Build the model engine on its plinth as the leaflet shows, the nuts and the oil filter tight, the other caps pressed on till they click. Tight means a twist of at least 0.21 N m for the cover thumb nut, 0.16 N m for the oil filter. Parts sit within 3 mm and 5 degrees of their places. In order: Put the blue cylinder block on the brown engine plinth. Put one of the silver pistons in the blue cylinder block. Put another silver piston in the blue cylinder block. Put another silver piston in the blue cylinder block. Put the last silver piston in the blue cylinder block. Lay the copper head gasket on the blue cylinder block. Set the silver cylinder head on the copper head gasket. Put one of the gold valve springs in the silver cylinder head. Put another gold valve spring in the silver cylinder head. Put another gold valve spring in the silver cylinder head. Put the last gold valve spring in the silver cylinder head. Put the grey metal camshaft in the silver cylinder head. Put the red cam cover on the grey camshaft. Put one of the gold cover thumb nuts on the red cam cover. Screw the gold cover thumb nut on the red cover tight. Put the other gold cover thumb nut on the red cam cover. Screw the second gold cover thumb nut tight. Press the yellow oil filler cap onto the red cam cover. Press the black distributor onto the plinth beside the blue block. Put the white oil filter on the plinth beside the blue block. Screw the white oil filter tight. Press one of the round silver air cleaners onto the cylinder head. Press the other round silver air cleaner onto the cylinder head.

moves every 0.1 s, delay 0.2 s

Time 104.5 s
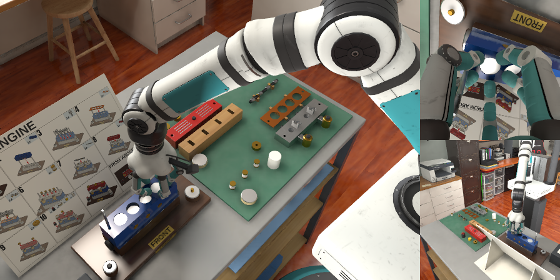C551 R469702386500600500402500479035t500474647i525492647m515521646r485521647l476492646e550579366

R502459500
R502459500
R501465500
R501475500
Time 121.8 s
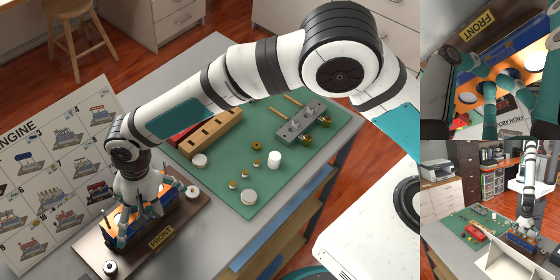C551 R463709372502600499426502567014t500486633i596469642m510512633r491512633l404469642e543585361

Rt500498500m501501500
Rm501501500r499501500
Rt500497500m502503500r498503500
Rt500494500i506498496m504506500r496505500l494498496
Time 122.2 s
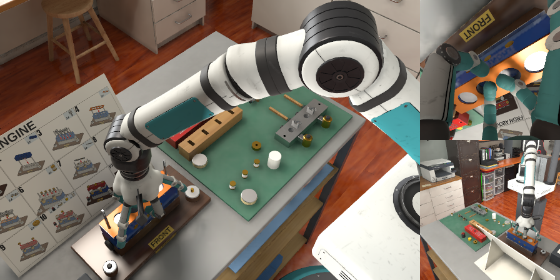C551 R463709372502600499426502567017t500484633i596469642m510513633r490514633l404469642e543585361

Ri511496492m504507500r497504500l489496492
Ri512496491m503505500l488496491
R501497500i510497493m500501500l490497492
R501491500i506498495m499499500l493498494
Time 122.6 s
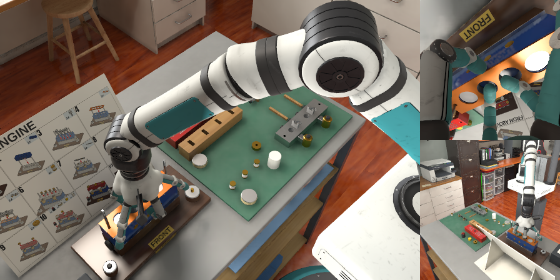C551 R463709372502600499426502567029t500478633i606465634m514520633r487518633l394465634e543585361

R502483500i504499496
R502473499m499499500l497499498
R502466499i502499498
R501463500i502499498
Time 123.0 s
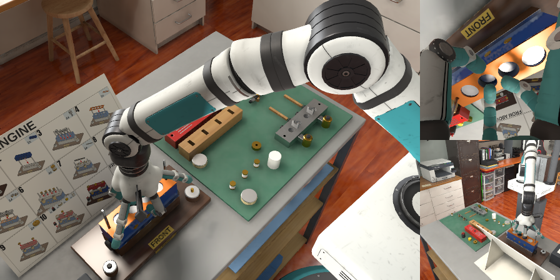C551 R463703372501600499426501567028t500478633i608465633m513518633r487518633l388464630e546582361

R501465500
R501473500i504499496
R502483500
R502491500i503499498
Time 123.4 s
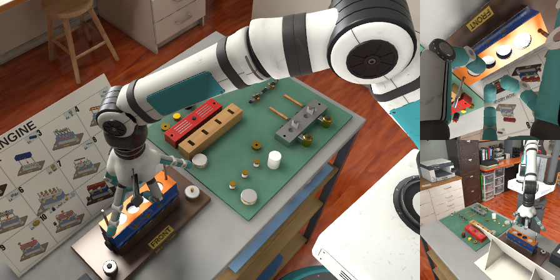C551 R463688372501600499426501567028t500478633i608465633m513518633r487518633l387463629e551577360

Ri505499496
Ri504499496
hold
hold
